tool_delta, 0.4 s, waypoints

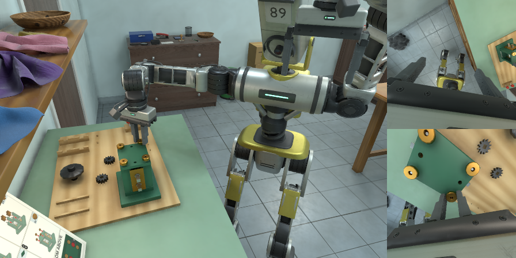R -178 493 757, 0 100 0, -91 0 40, 24. L 246 181 522, 0 100 0, -91 0 40, 110. Base. Camera 1486, 0 51 86, 100 0 0

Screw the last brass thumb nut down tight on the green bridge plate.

R500499500500500563476 L500500500 B500500500
